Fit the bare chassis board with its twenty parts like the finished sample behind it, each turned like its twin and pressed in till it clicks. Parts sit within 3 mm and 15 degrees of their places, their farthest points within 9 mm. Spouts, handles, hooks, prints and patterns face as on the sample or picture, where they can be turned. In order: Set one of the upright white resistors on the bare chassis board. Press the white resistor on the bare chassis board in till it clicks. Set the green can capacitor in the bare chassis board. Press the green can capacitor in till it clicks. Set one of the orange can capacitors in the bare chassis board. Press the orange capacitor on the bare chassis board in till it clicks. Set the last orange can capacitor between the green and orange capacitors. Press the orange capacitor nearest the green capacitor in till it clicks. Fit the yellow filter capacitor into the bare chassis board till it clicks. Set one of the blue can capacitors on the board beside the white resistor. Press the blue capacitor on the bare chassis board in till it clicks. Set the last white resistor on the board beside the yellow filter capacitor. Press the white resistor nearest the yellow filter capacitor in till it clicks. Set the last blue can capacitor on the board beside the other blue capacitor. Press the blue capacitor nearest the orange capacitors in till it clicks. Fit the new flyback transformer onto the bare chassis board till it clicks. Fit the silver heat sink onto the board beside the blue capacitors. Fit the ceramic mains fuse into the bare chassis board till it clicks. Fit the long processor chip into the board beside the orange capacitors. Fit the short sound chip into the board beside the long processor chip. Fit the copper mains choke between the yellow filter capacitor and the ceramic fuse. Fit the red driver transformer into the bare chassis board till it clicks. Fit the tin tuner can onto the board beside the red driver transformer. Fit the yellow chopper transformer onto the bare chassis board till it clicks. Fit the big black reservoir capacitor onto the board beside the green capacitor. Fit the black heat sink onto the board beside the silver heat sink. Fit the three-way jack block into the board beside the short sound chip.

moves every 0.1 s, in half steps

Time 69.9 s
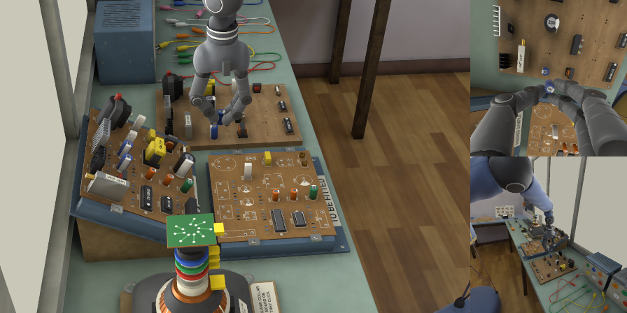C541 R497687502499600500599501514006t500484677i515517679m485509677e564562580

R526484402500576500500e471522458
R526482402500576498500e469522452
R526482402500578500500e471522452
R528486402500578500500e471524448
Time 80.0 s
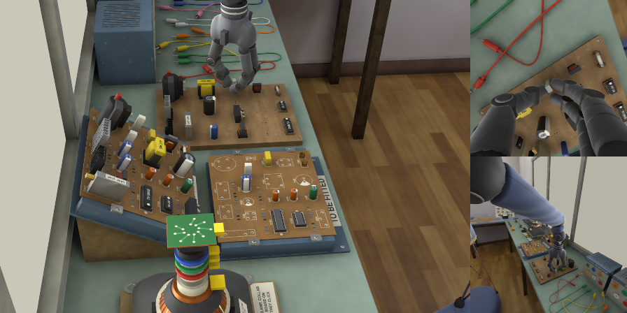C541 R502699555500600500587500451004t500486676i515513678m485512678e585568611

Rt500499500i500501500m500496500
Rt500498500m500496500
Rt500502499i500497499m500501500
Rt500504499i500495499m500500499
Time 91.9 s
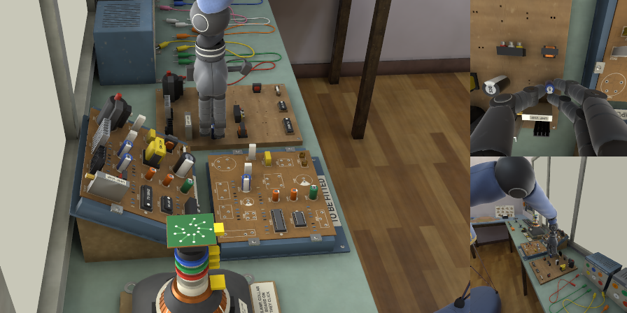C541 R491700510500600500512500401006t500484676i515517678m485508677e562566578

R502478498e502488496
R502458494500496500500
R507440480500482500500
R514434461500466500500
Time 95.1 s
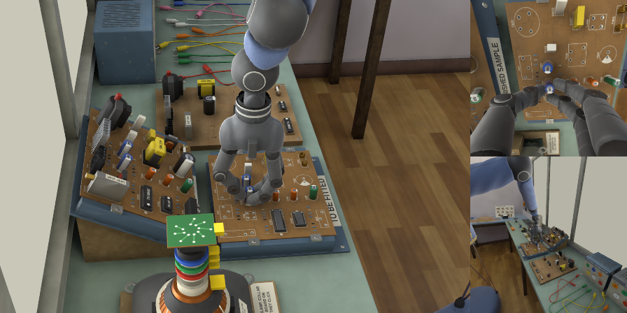C541 R511694452500600500600500500006t500483677i515517678m485508677e554549535

R502500498t500499500i500501500m500501500
Rt500498500i500502500m500503500
Rt500497500i500504500m500504500
Rt500496500i500505500m500505500
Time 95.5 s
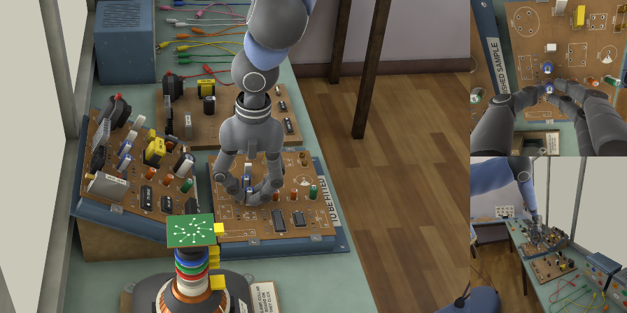C541 R511694452500600500600500500011t500481677i515519679m485510677e554549535

Rt500495500m500511501
Rm500510501
hold
Rm500504500
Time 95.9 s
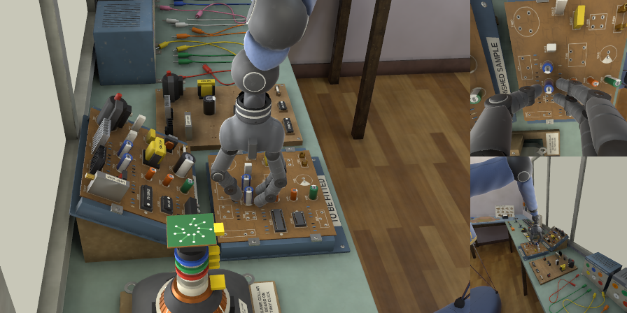C541 R511694452500600500600500500023t500476677i515523679m485521678e554549535

hold
hold
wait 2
R502494498
R502488498
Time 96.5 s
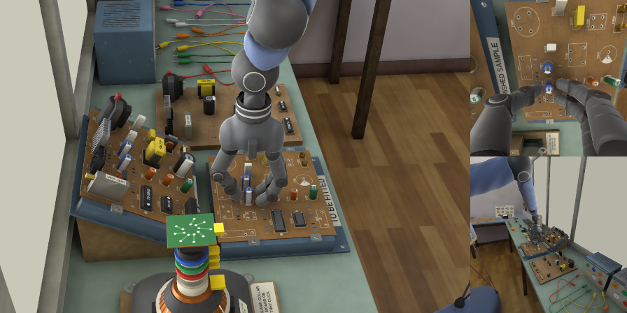C541 R511694452500600500600500500024t500476677i515523679m485523678e554549535

R502482498
R498476498e506486496
R494474496
R488480493
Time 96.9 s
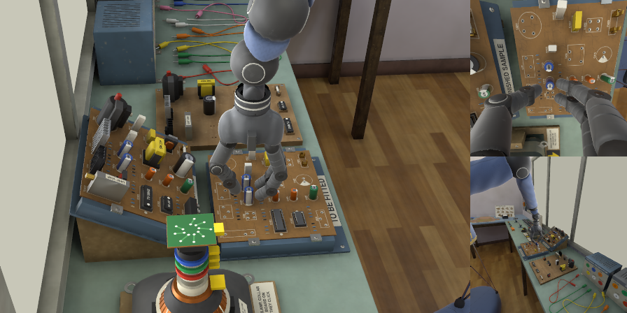C541 R510690452500600500600500500024t500476677i515523679m485523678e555546534

R483486491
R483494491
R486500493
R494506494
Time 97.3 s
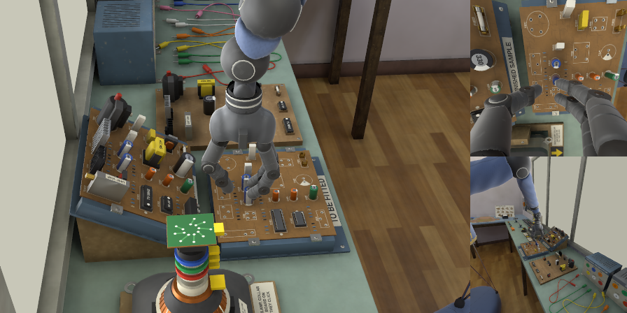C541 R506689450500600500600500500024t500476677i515523679m485523678e555546532

R500508498
R504510498
R506516498
R506520500i500501501
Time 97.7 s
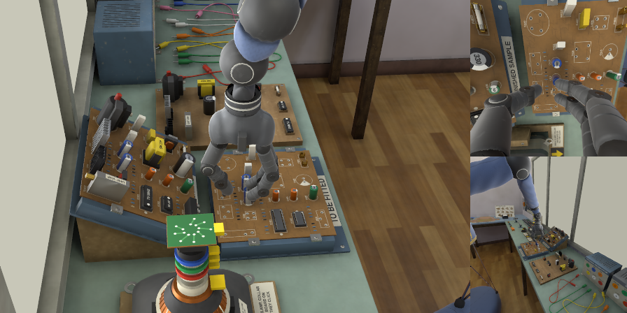C541 R507690450501600500600499500022t500476677i515520676m485523678e554547532

R504522500i500503502
R502524500i500505504
R502524500i500508505
Ri500509507
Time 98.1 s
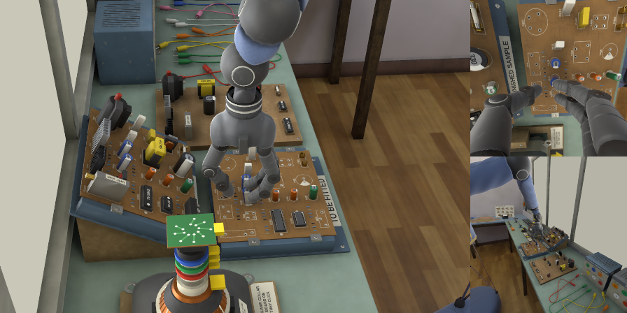C541 R507690450501600501600499500021t500476677i515517673m485523678e554548531

Ri500511507
R500522500i500512508
Ri500513509
Ri500514509
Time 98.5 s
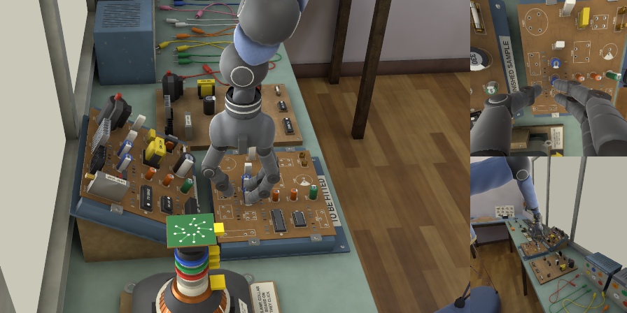C541 R507690450501600501600499500021t500476677i515518674m485523678e554548531

R502524500i500515509
R502526500i500514508
R502528500i500515508
R502530500
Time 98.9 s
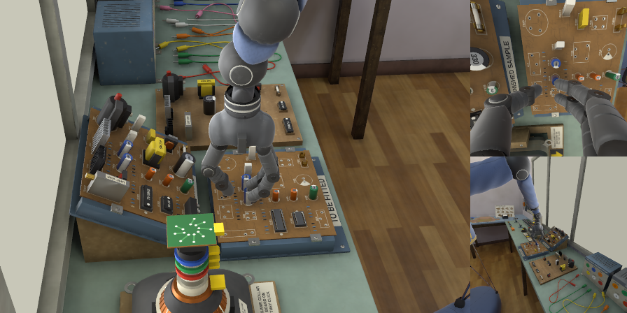C541 R507690450502600501600498500022t500476677i515520676m485523678e554548531

Ri500516508
hold
Ri500517508
Ri500518508
R502528500t500496500i500522508m500504500
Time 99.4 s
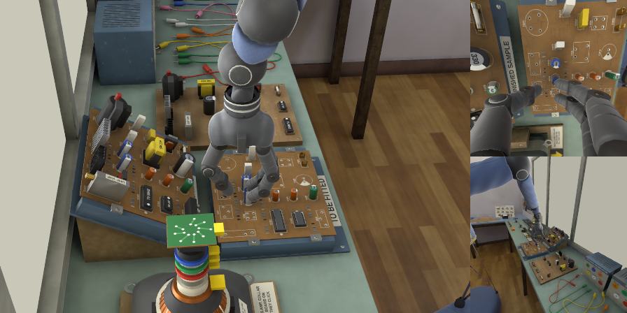C541 R507690450502600501600498500023t500476677i515520677m485523678e554548530

R504510500t500487499i500533506m500512500
R504492502t500484499i500541504m500516500
R503480510498498504500t500488500i500544502e509482520
R497470522498494504500i500518498
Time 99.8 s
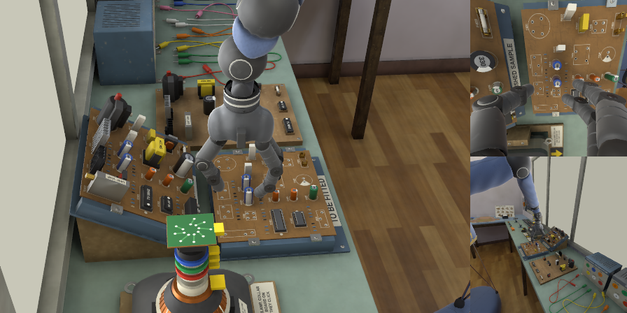C541 R506687452500600501600500502065t500460676i515559681m485538678e555545532

R483470549498480502500i500489497
R470484576500464500500i500481497
R459492595500454500500i500485498e512500561
R456496603500446500500e508516572
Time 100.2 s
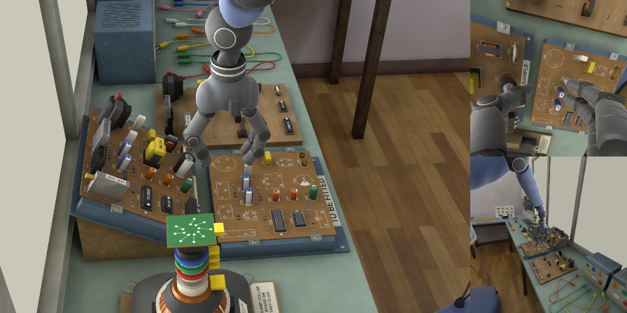C541 R499684470500600500595500530058t500460677i515542678m485539678e558541543

R456496607500444500500e507528578
R458496607500444500500e507536580
R456496607500442500500e508536572
R456496607502442500500e510536564
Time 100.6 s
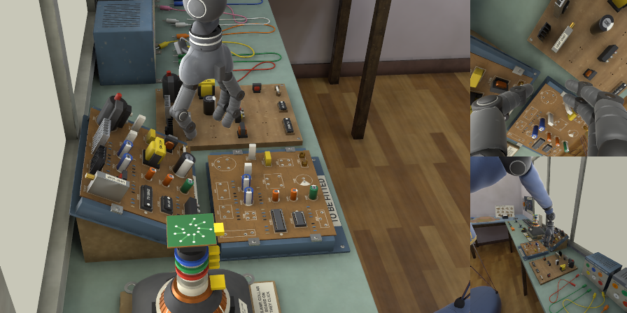C541 R488684494501600499573500568057t500460677i515540678m485539678e561547560

R456494605502442502500e509536560
R456494605500442502500e511520545
R456496607500444500500e512502527
R456494607502444502500e508514530
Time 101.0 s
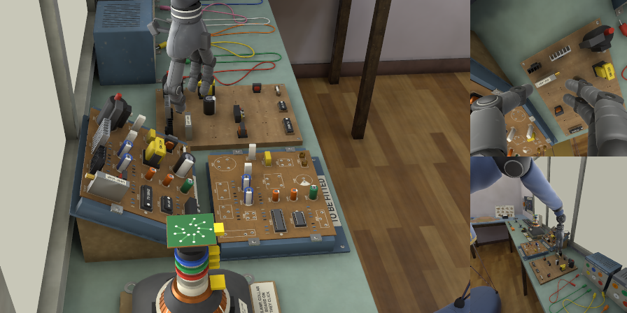C541 R478683518501600499537501593057t500460677i515540678m485539678e564550571

R456494607502442502500e506518528
R458496607502442500500e503514516
R461496594502450502500e499526518
R467500580502458502500e495546524
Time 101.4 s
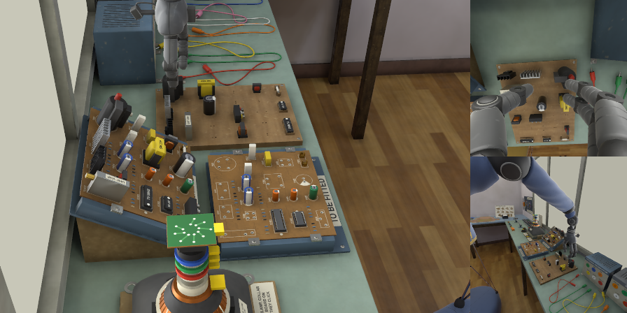C541 R469682541500600500497500600057t500460677i515540678m485539678e566553577

R477508557500472500500e493544516
R486514537500488500500
R493508514502496502500
hold
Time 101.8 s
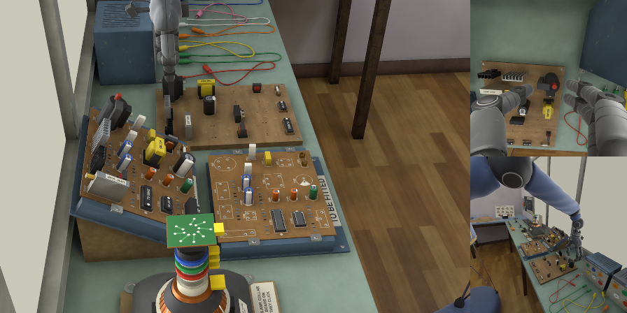C541 R465685548500600499488501599057t500460677i515540678m485539678e565559580

hold
hold
R504512498500502500500
R504524496500504500500
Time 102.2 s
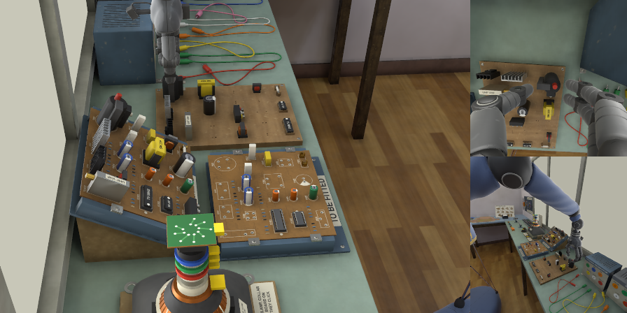C541 R466687548500600500489500599057t500460677i515540678m485539678e565559580

R504532496e488542505
R504532496500502500500e491550511
R504526498e490544507
R504518498
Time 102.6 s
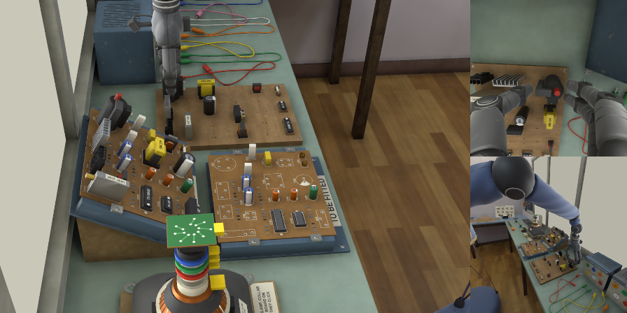C541 R466694548500600499490501600057t500460677i515540678m485539678e564567582

R502506498
hold
hold
Rt500505500i500495500m500495500
hold
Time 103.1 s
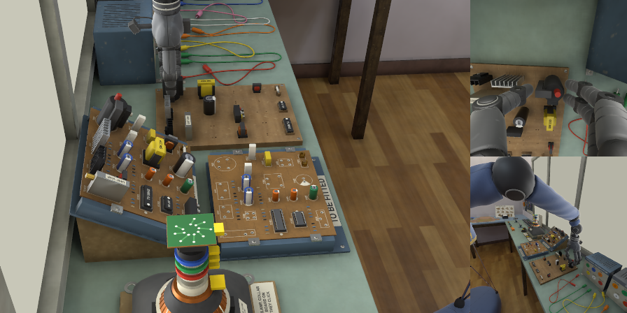C541 R466694548500600499490501600055t500461677i515539678m485538678e564568582

Rt500505500i500495500m500495500
Rt500505500i500495500m500495500
Rt500505500i500495500m500495500
Rt500501500i500499500m500499500
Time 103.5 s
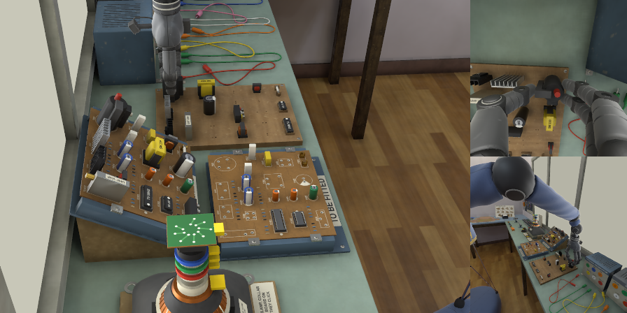C541 R466695548500600499490501600044t500467677i515534678m485533678e564568582

Rt500508498i500494499m500494499
Rt500517495i500488497m500488497
Rt500522492i500483495m500483495
hold
Rt500522493i500482495m500482495
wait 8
R502494500
hold
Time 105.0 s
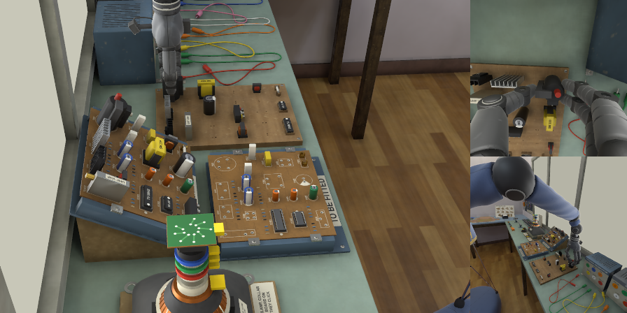C541 R466695548500600499490501600042t500468676i515533678m485533678e564568582

hold
hold
R502478498
R502456496
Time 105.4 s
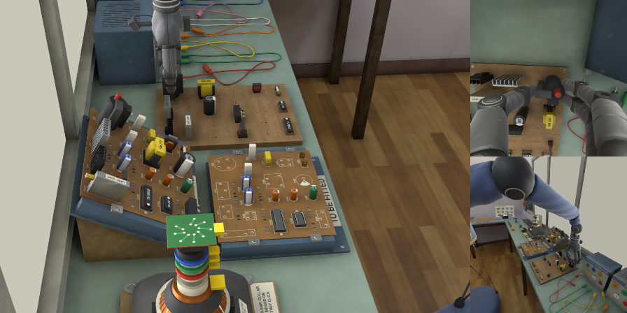C541 R466692548500600499490501600042t500468676i515533678m485533678e564567583

R505434488
R513424475
R527438446
R541464415
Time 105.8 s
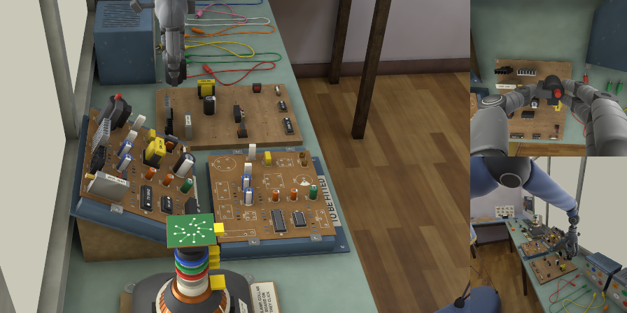C541 R470679540500600499490501600042t500468676i515533678m485533678e567559583

R548490399502498500500
R548500397
R550502397
R552502397
